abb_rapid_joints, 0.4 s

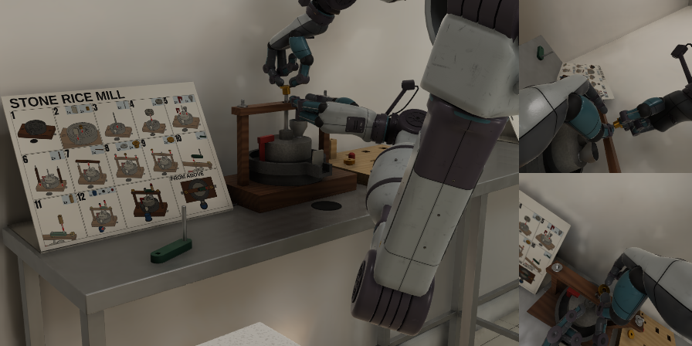R joints 139 34 -112 110 70 -61 79, 742 -7 250, -4 6 -100, 99 10 -4, 10, tips 25 36 134, 27 75 136, 9 56 79. L joints 45 2 -50 110 97 91 -22, 679 -4 226, 98 4 19, 3 -100 2, 15, tips 21 -34 154, 23 -83 155, 9 -55 92. Torso joints 433. Base. Camera -373 957 419, 76 -60 -25, -62 -78 0
T_ROB_R: MoveAbsJ [139.3,33.7,-111.7,109.8,69.6,-61.1,79.5], vmax, fine, tool0;
T_ROB_R: g_MoveTo 9.7;
T_ROB_R: Set_thumb [24.8,35.8,133.7];
T_ROB_R: Set_index [26.7,75.4,135.9];
T_ROB_R: Set_middle [8.7,56.3,78.9];
T_ROB_L: MoveAbsJ [45.0,2.1,-49.8,110.1,96.8,91.3,-21.7], vmax, fine, tool0;
T_ROB_L: g_MoveTo 14.8;
T_ROB_L: Set_thumb [21.4,-33.6,153.6];
T_ROB_L: Set_index [22.8,-82.9,154.8];
T_ROB_L: Set_middle [9.0,-54.6,92.1];
Set_torso [432.8];
Set_base [0.0,0.0,0.0];

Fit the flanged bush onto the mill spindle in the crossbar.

T_ROB_R: MoveAbsJ [139.4,33.5,-111.8,110.1,69.0,-61.4,80.0], vmax, fine, tool0;
T_ROB_R: g_MoveTo 0.0;
T_ROB_R: Set_thumb [25.2,40.0,132.1];
T_ROB_R: Set_index [27.3,71.6,134.3];
T_ROB_R: Set_middle [8.7,56.4,79.0];
T_ROB_L: MoveAbsJ [44.8,3.6,-50.4,110.7,96.0,90.2,-20.5], vmax, fine, tool0;
T_ROB_L: g_MoveTo 14.4;
T_ROB_L: Set_thumb [21.5,-33.7,153.6];
T_ROB_L: Set_index [22.2,-82.6,155.3];
T_ROB_L: Set_middle [8.9,-54.7,92.3];
Set_base [0.0,-0.1,0.0];
